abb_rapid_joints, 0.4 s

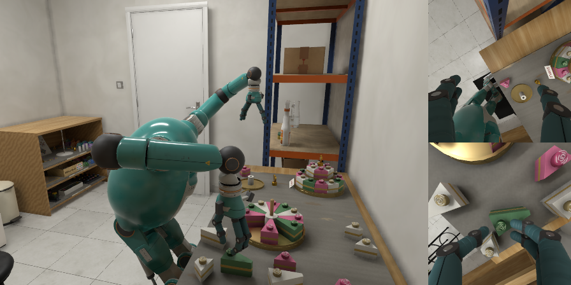R joints 102 121 -79 112 107 -84 53, 371 -501 93, 0 -1 -100, 78 -63 1, 35, tips 0 -27 145, 12 26 146, -12 26 147. L joints 148 94 -84 106 -57 113 12, 394 316 294, 0 1 -100, 80 -60 0, 126, tips 0 75 145, 12 -74 147, -12 -74 147. Torso joints 397. Base. Camera 446 -1154 541, -17 95 -25, 98 17 -1
T_ROB_R: MoveAbsJ [101.7,121.1,-79.4,111.6,106.9,-83.9,53.0], vmax, fine, tool0;
T_ROB_R: g_MoveTo 35.4;
T_ROB_R: Set_thumb [0.0,-26.6,145.2];
T_ROB_R: Set_index [11.5,25.9,146.4];
T_ROB_R: Set_middle [-11.5,25.7,146.8];
T_ROB_L: MoveAbsJ [147.6,94.2,-84.3,106.1,-57.5,113.2,12.0], vmax, fine, tool0;
T_ROB_L: g_MoveTo 126.1;
T_ROB_L: Set_thumb [0.0,75.1,145.4];
T_ROB_L: Set_index [11.5,-74.1,146.5];
T_ROB_L: Set_middle [-11.5,-74.1,146.5];
Set_torso [397.1];
Set_base [0.0,0.0,0.0];

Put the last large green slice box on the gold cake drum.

T_ROB_R: MoveAbsJ [100.2,120.7,-80.8,112.0,106.0,-80.9,53.0], vmax, fine, tool0;
T_ROB_R: g_MoveTo 16.7;
T_ROB_R: Set_thumb [0.0,-19.6,145.3];
T_ROB_R: Set_index [11.5,19.3,146.6];
T_ROB_R: Set_middle [-11.5,17.6,147.0];
Set_base [0.0,-0.1,0.0];
